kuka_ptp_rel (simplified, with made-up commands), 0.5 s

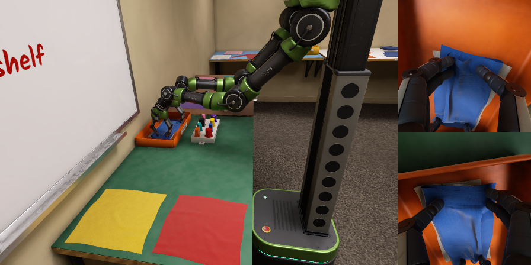R joints -11 34 62 -10 -57 -164, 725 -112 21, -1 0 -100, -100 4 1, 68, tips 0 -43 145, 12 41 146, -12 43 146. L joints -14 36 59 -14 -58 -159, 730 83 27, -1 0 -100, 100 7 -1, 36, tips 0 27 145, 12 -26 147, -12 -26 147. Torso joints 599. Base. Camera 263 1164 614, 21 -86 -46, -98 -21 -6

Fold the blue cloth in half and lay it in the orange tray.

R: PTP_REL {A1 0.01, A2 0.06, A3 -0.17, A4 0.00, A5 0.10, A6 0.01}
R: GRIP(48.3)
R: SET_thumb({thumb_x 0.0, thumb_y 9.8, thumb_z 0.0})
R: SET_index({index_x 0.0, index_y -9.7, index_z -0.2})
R: SET_middle({middle_x 0.0, middle_y -8.8, middle_z -0.2})
L: PTP_REL {A1 0.00, A2 0.10, A3 -0.15, A4 -0.01, A5 0.05, A6 0.01}
L: GRIP(36.4)
